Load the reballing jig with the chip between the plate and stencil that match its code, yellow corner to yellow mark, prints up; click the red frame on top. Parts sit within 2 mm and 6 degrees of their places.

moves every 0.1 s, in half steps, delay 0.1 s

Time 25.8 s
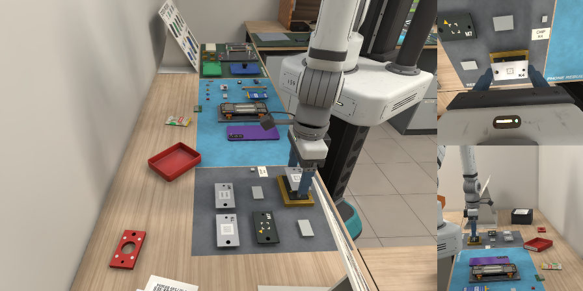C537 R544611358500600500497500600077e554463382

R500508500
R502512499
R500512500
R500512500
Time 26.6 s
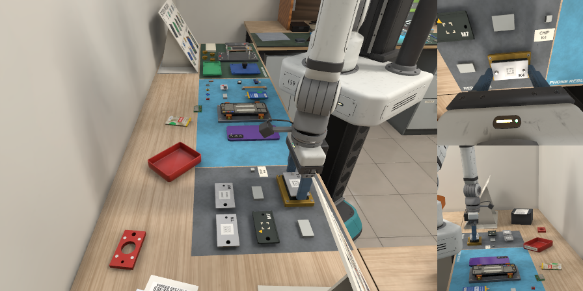C537 R543616358500600500496500600077e552466378

R500512500
R500512500
R500500500
hold
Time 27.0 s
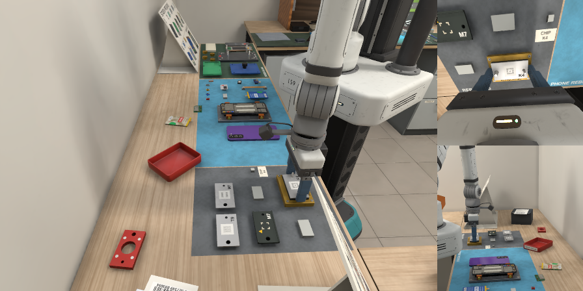C537 R543617358500600500496500600077e552467377

hold
hold
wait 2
R500500500500500500510
R500500500500500500508
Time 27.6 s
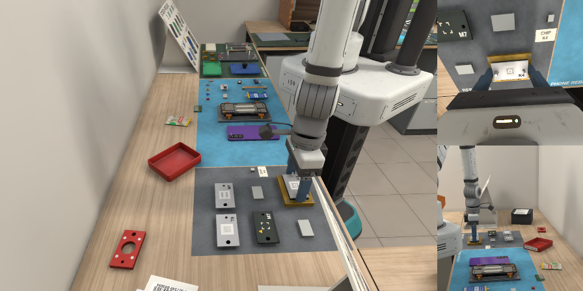C537 R543617358500600500496500600077e552467378

hold
hold
R500496500
R500482500
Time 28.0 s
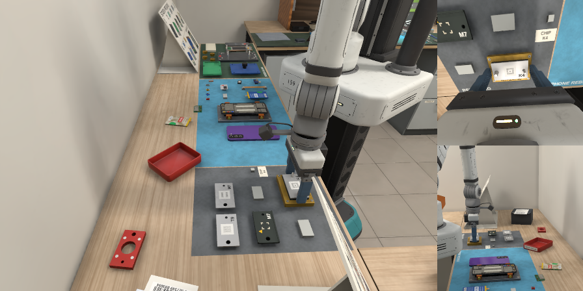C537 R543617358500600500496500600085e552467378

R500466500500500500505
R493450499
R480442492500502500500
R453450481
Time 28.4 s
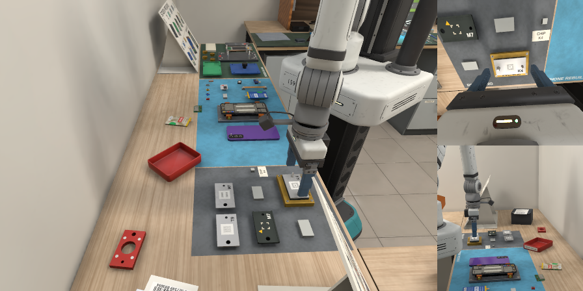C537 R542607357500600500497500600090e554460384

R427466469500504500500
R407486460
R401496457500504500500
R399500458500504500500
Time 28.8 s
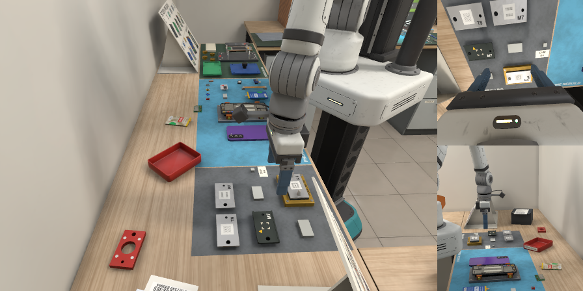C537 R524603350500600500499500600090e546462387

R399500458501506502500
R399500458
R402500459500504500500
R402500459500504500500
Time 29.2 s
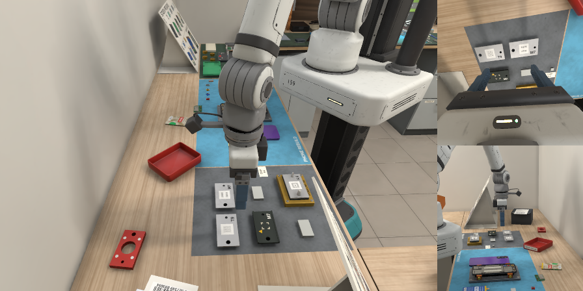C537 R503603341501600500502500600090e536469385

R399500458498504501500
R399500458499504503500
R399500458501504502500
R399502458501506502500
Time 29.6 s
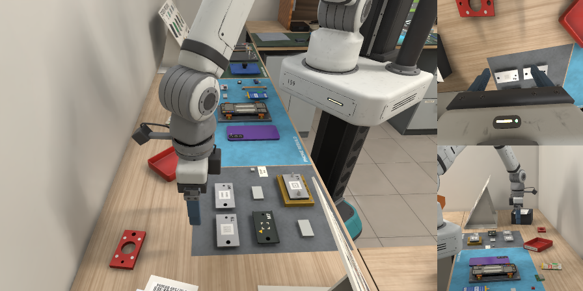C537 R482603332500600501505499600090e527480383

R401506457
R405512459498504501500
R410520461498504501500
R424528468
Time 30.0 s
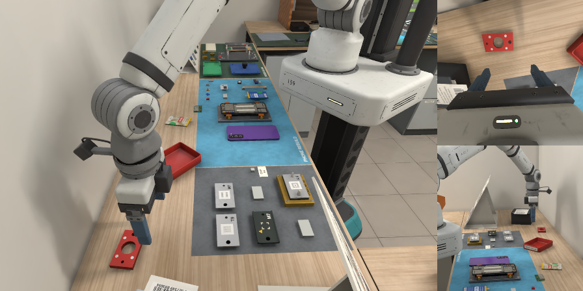C537 R462605323501600500508500600090e517497380

R441534475
R464530484498502501500
R479522493
R491510495
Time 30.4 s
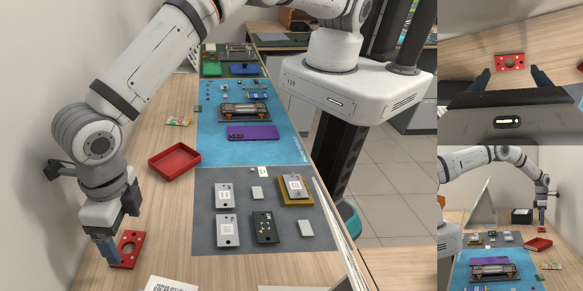C537 R453612319501600500510500600090e513511378

hold
hold
hold
R501512502501500502495
R504526503
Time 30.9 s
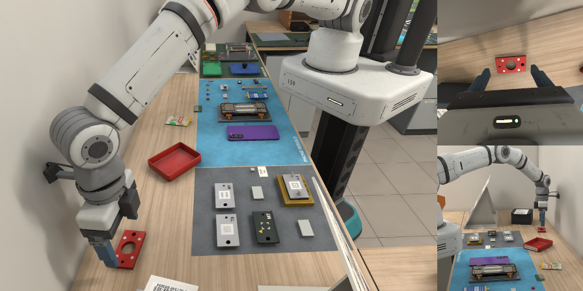C537 R453612319500600500509500600090e513512378

R504536503500502500500
R502536504
R501528502
R500518500
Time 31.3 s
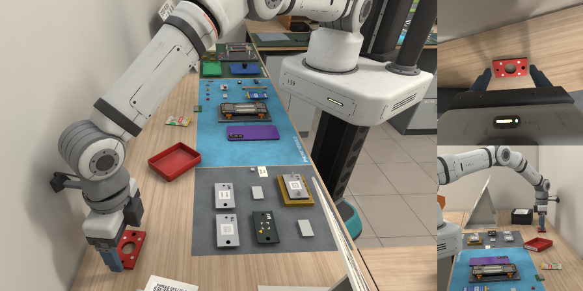C537 R454619320500600500510500599085e512517377

hold
hold
R500500500
R500500500500500500481
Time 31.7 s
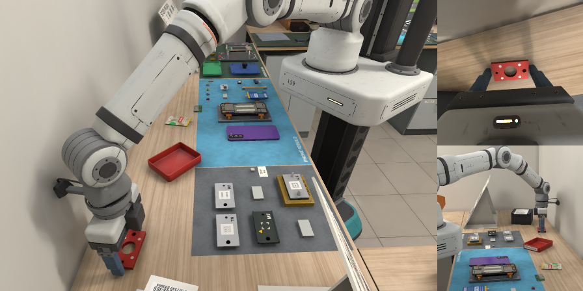C537 R454621320500600500510500599085e512518377

hold
hold
hold
hold
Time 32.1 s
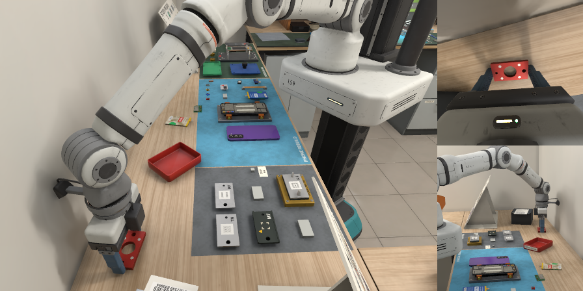C537 R453621319500600500510500599077e512518377

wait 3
R501482502
R501462502
R503436501500498500500
R508426503500494500500
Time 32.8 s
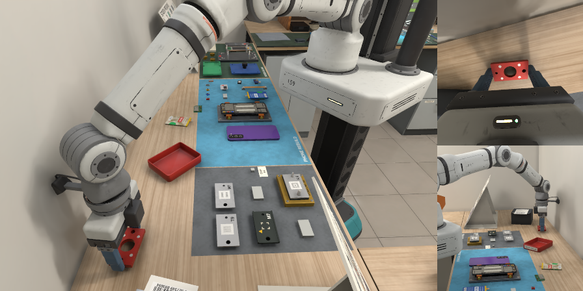C537 R454616320500600500510500599077e513512378

R522434509500478500500
R539452517502460499500
R553472521502446499500
R559486525501438497500
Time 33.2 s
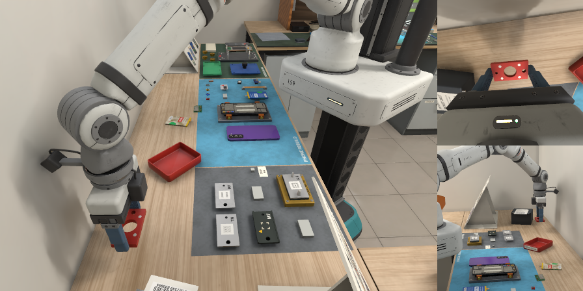C537 R459604322500600500490500599077e517497380

R562496528499434498500
R564498527499432498500
R564498527502432499500
R564498527502434499500
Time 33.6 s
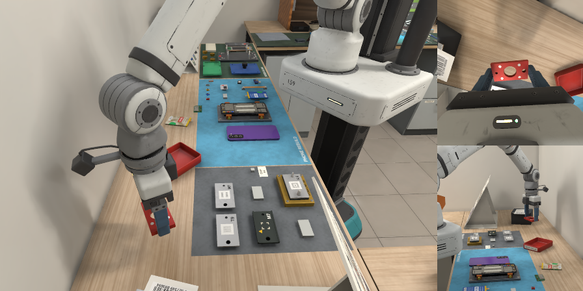C537 R472603327500600500445500583077e523486382

R564500527500434500500
R562498528499434498500
R562498528501434497500
R561498526502432499500
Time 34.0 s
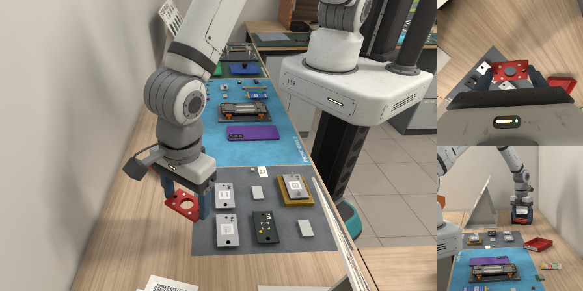C537 R485603333500600500412500548077e529477383

R563500525500432500500
R564498527499434498500
R562498528499434498500
R562498528502434499500
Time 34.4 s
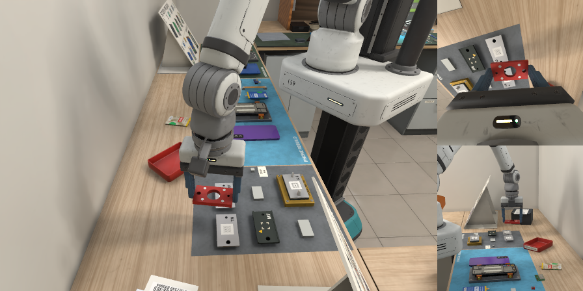C537 R498603339500600500400500501077e535470385

R562500528502434499500
R563500525500434500500
R562500528499434498500
R562498528499432498500
